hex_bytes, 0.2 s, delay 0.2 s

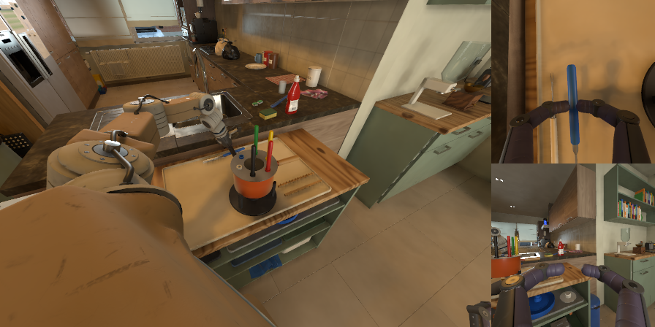R 419 365 56, 5 -25 97, 100 6 -4, 23, tips 0 -20 130, 0 19 130. L -57 526 657, 31 92 26, 39 12 -91, 8, tips 0 12 130, 0 -12 130. Base. Head 50 42. Camera 590, 0 67 74, 100 0 0

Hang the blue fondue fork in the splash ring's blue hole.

800800800800800800D168008008008008008009DF9296B16969A8817FFF8007D97E68008337D9800800800800800
